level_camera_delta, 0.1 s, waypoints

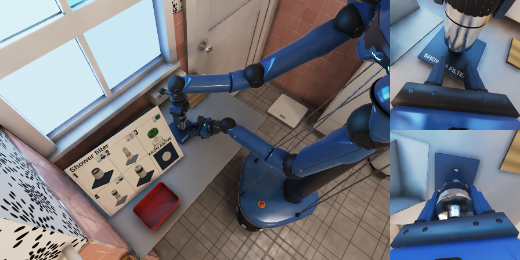R -72 910 622, 1 100 0, 37 -1 93, 60. L -21 1002 604, -75 60 27, 34 0 94, 40. Base. Camera 1034, 0 86 52, 100 0 0

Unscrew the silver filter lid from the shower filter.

R498501500500469500509 L501506499499499498500 B500500500
